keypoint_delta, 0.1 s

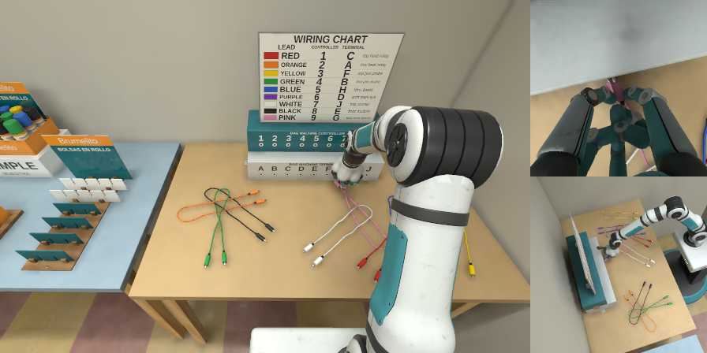R 290 675 641, 6 96 27, 39 22 -89, 9, tips 0 -18 145, 23 -7 150, 2 0 129, 9 -14 113, 21 7 89. Base. Head 0 45. Camera 1557, 0 71 71, 100 0 0

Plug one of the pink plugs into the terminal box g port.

R500500500498498505502500497t500502499i496499499m495497495r503498495l499500504 B500500500
